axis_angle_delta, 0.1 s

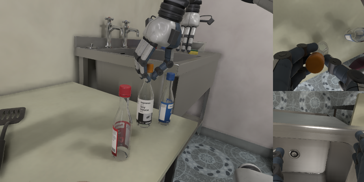R 541 -291 261, 0 0 -100, 0 100 0, 126, tips 0 -75 145, 23 74 147, 0 74 147, -23 74 147. L 574 101 197, 25 -8 -96, -69 -71 -12, 17, tips 0 16 145, 23 -10 145, 0 -18 147, -23 -12 145. Camera 429 547 296, 35 -88 -31, -91 -40 9

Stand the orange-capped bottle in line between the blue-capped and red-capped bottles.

right position: 0.1 0.0 -0.2; rotation: -0.21 0.97 -0.11 0.1
left position: -1.6 0.3 -1.4; rotation: 0.27 0.96 0.03 0.6; gripper: 0.2; thumb: 0.0 -0.6 -0.2; index: 0.0 0.0 0.0; middle: 0.0 1.0 -0.3; ring: 0.0 -0.1 0.0
